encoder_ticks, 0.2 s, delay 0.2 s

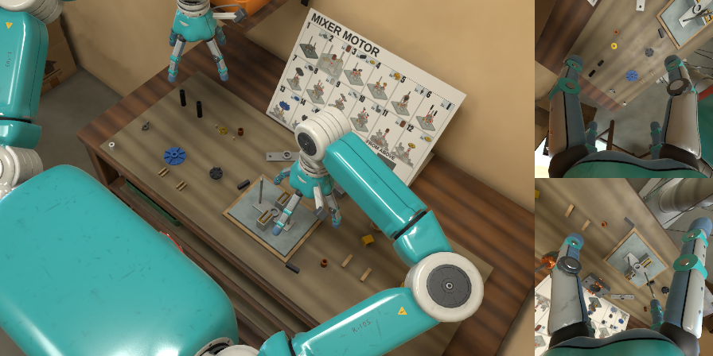R joints 99 52 -66 109 109 -97 -10, 396 -135 207, 0 0 -100, 0 100 0, 126, tips 0 -73 123, 94 0 111, 0 72 123, -94 0 111. L joints 120 60 -89 86 -58 98 -39, 465 214 307, 0 0 -100, 0 -100 0, 126, tips 0 73 123, 73 0 123, 0 -73 123, -73 0 123. Torso joints 412. Base. Camera -55 -352 1034, 45 31 -84, 64 -77 6
3170,2643,1292,3286,3284,946,1930,126,0,-73,123,94,0,111,0,72,123,-94,0,111,3417,2731,1034,3031,1388,3162,1604,126,0,73,123,73,0,123,0,-73,123,-73,0,123,412,0,0,2048

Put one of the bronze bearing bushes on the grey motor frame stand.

3130,2665,1287,3318,3254,965,1890,107,0,-59,123,96,0,109,0,60,123,-96,0,109,3417,2731,1034,3030,1388,3162,1605,126,0,73,123,73,0,123,0,-73,123,-73,0,123,412,0,0,2048
